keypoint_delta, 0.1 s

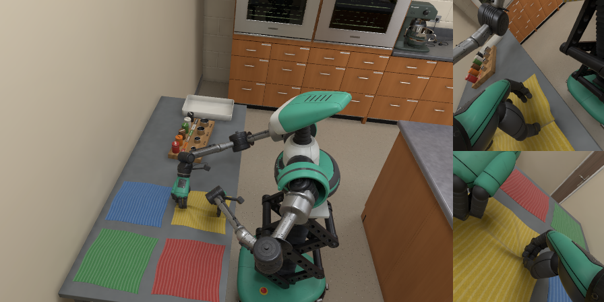R -116 1173 1061, 1 100 0, -15 0 -99, 0, tips 16 47 121, 23 59 124, 6 54 124, -10 43 56, -22 42 51. L 48 1157 1032, -1 100 1, -14 1 -99, 53, tips 15 -12 124, 24 -81 125, 6 -79 125, -10 -40 66, -21 -39 60. Base. Camera 1190, 4 62 78, 100 -7 0

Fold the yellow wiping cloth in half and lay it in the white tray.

R500493500t501515493i499492497m499489495r500500500l501499500 L500496500499501495500501504t500502500i500499500m500498500r500500500l500500500 B500500500
